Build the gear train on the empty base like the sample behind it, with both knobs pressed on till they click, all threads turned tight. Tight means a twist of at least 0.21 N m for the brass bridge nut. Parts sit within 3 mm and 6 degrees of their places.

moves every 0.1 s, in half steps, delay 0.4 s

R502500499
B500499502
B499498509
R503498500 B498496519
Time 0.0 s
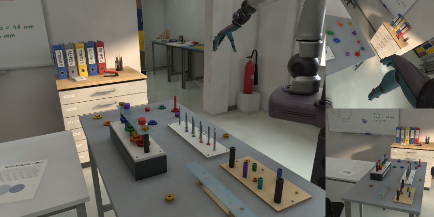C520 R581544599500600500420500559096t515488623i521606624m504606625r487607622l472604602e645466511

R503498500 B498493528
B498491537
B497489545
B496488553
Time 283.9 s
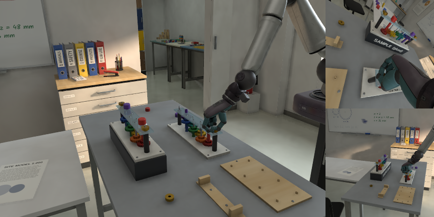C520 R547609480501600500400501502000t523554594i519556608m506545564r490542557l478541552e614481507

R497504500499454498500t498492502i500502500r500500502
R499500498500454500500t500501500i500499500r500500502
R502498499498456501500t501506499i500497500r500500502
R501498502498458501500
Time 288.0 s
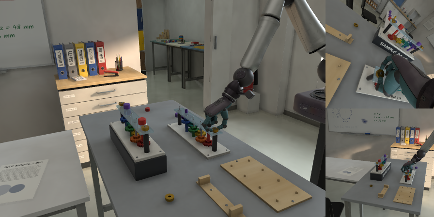C520 R548609483500600500404500472010t514531606i519568607m506545563r490543555l478542551e616483518

R503496500t503512494i501487494
Rt500499500i500501500
R503496500t500497500i500503500
Rt500495501i500505500
Rt500495501i500504500
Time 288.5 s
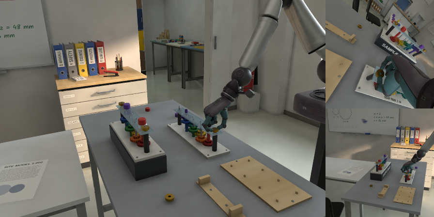C520 R548609483500600500404500471010t515531606i519567607m506545563r490543555l478542551e616483518

Rt500495500i499502500m500499503r500499502l500499501
Rt501496500i499500500m500499506r500496504l501497503
Rt502497500r500499505l500499504
R501486502t502497500i499501500m500500506r500499503l500499503
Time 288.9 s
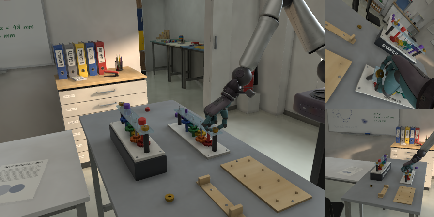C520 R548608482500600500404500471016t514528606i518571608m506545563r490543555l478542551e616483518

R500464500m500500505r500500506l501499506
R495448491m500499505
R486446478500496500500r500499505
R474462454500492500500r500500502
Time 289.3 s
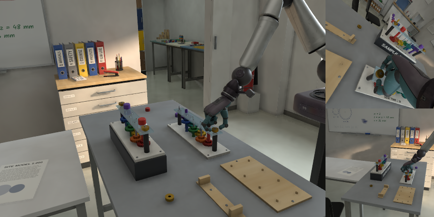C520 R548608482500600500404500471020t515523606i517572608m506544568r490541560l478540554e616483517

R457484429500486500500
R443504410500482500500
R435518401500480500500
R434524396500480500500
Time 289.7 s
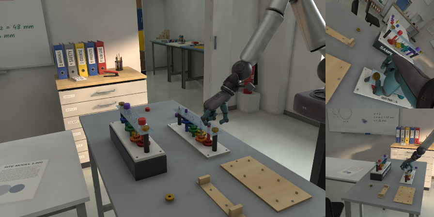C520 R547600480500600500405500470022t516521606i517573608m506543574r490540565l479539559e621478509

R434526396500480500500
R434528396498480501500
R435528398500480503500
R435528398500478503500
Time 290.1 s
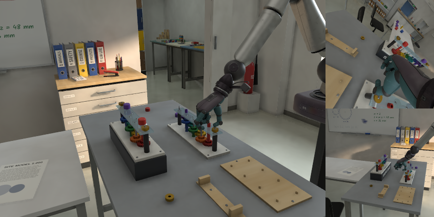C520 R536601464500600500408500460022t516521606i517573608m506543574r490540566l479539559e611482497

R435526398500478503500e450562427
R434526396498480501500e454568426
R432526397498480501500e455574428
R435530401500480500500e456582435
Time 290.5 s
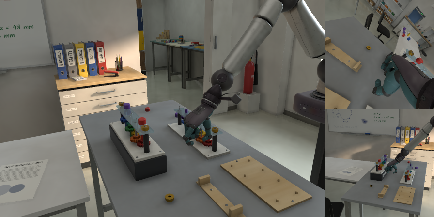C520 R524606445500600500414500449022t516521606i517573608m506543574r490540566l479539559e600491485

R439538405500482500500
R450546422498484501500
R466548447498490501500
R483538473
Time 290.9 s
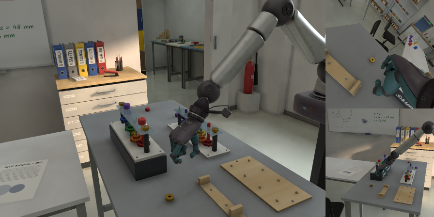C520 R512612427500600500422500438022t516521606i517573608m506543574r490540566l479539559e592504471

R495520491500498503500
hold
R501500502
R500498503
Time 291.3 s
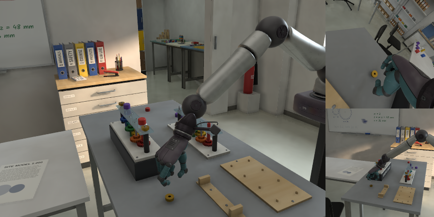C520 R503620413501600500428501431022t516521606i517573608m506543574r490540566l479539559e586518465

hold
hold
hold
hold
